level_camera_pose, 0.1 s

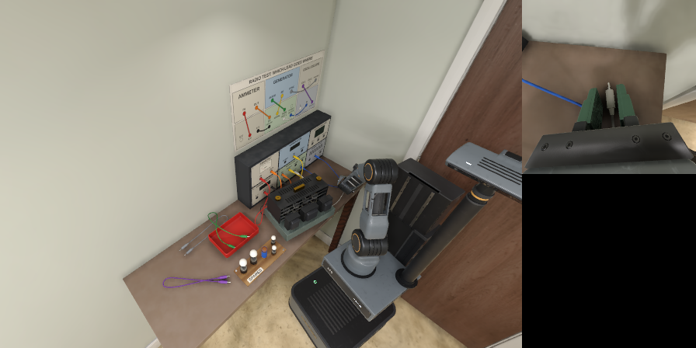R 508 1017 1044, 35 54 77, 91 0 -42, 25. Base. Camera 1039, 1 68 73, 100 -1 0
R627754511535554577591500458025 B500500500

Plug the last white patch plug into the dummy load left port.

R627754511535554576591501458025
